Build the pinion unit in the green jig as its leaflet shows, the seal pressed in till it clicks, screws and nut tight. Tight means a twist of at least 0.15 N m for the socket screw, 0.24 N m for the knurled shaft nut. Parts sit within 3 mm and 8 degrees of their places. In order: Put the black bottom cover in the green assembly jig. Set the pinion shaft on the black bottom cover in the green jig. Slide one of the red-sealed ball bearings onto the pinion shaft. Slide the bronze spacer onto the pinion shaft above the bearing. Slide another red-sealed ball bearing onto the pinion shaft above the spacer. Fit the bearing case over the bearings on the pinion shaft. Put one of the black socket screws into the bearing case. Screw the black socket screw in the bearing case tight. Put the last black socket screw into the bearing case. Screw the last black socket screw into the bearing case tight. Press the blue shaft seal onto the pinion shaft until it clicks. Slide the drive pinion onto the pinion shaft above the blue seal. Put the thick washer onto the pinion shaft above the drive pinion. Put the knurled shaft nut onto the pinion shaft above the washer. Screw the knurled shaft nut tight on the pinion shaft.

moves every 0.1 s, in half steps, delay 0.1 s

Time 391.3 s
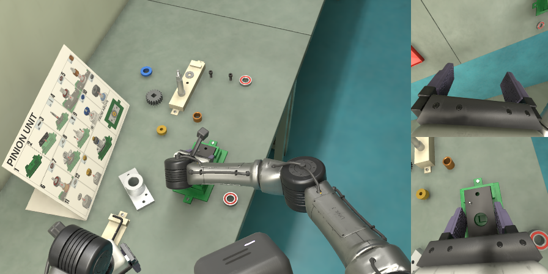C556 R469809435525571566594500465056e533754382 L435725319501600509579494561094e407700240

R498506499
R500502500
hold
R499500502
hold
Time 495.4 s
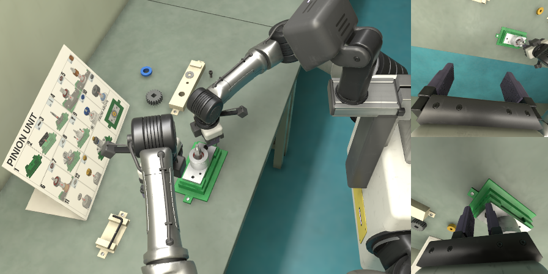C556 R476803453503599515549511414030e535756502 L457725372496600508533494594094e476699291

R501492593532448490500
R502496598532448490500
R501498600532448490500
R499498599534448491500
R498498596535446489500
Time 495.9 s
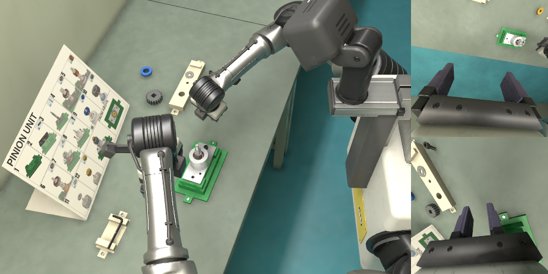C556 R476801478497590543583526451030e540747508 L457725372496600508533494594094e476699291

R498496596534446488500
R497496598532448490500
R497496598532448490500
R498498596532448490500
R498498593532448490500
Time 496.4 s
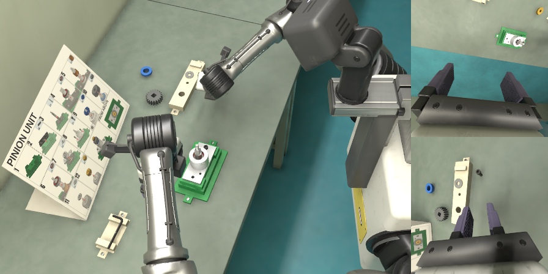C556 R475801503480575563597524503030e550738514 L457725372496600508533494594094e476699291

R498498593532448490500
R496498589532448490500
R495506575530450490500
R497516557526454493500
R498524537522462495500
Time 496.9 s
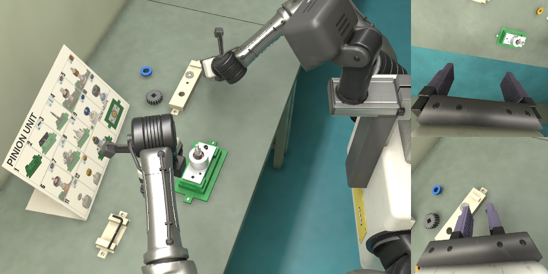C556 R474802524456560567587508550030e559731518 L457725372496600508533494594094e476699291

R497528519518470495500
R498526506512480496500
R497518501506488499500
hold
R500502500
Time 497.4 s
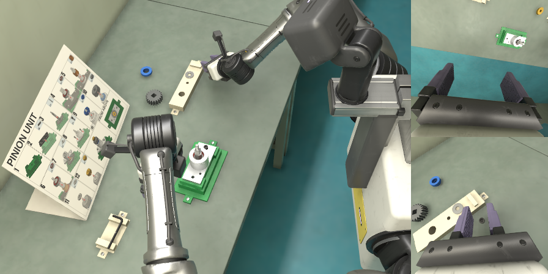C556 R474807526447555564577500564030e560732518 L457725372496600508533494594094e476699291

hold
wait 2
R500508500
R499516497
R499526497503500499500
R501528498
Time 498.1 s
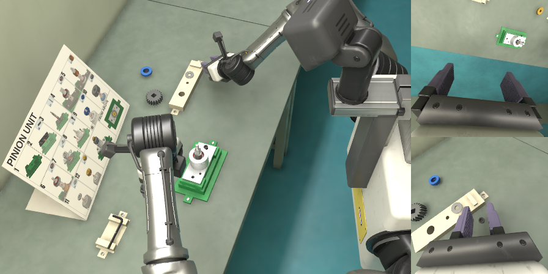C556 R474809526447555564577501564030e559734517 L457725372496600508533494594094e476699291

R500524500500500500500
R500514500
R500506500
hold
R502500501500500500470
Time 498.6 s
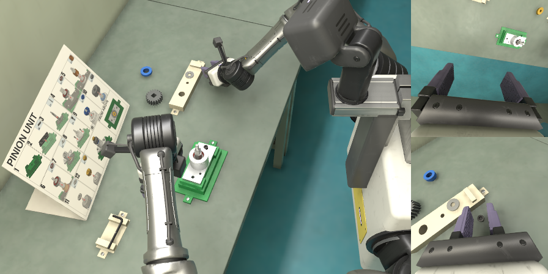C556 R474813526447554565577500564030e558736517 L457725372496600508533494594094e476699291

R500500500
R500500500
hold
hold
hold
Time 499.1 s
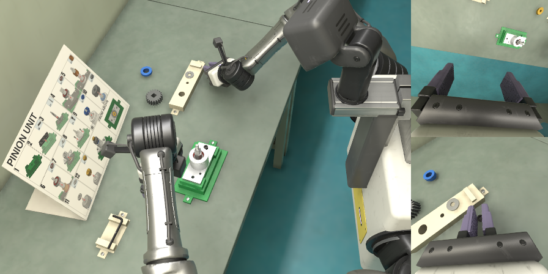C556 R474813526447554565577500564012e558736517 L457725372496600508533494594094e476699291

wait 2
R500488500
R500474500500498500500
R499452497500494500500
R498434492500492500500
R495426473500492500500
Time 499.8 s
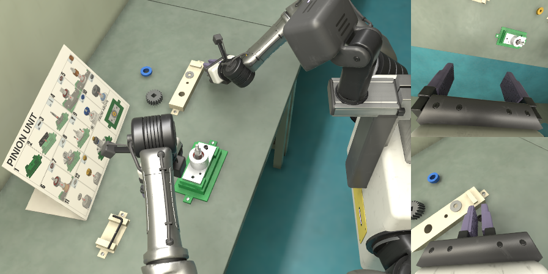C556 R474806525445554563575500566012e562731518 L457725372496600508533494594094e476699291

R491430454500490500500
R489446427500488500500
R487460409500488500500
R486472394500490500500
R485474389500490500500e464518494
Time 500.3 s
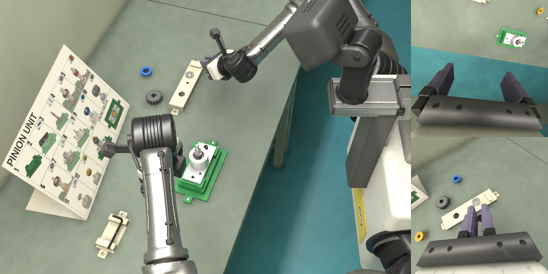C556 R472792509439555558569500572012e561729519 L457725372496600508533494594094e476699291

R485472389500490500500
R484472391500488500500
R487476390500488500500
R485474389500488500500
R485474389500490500500
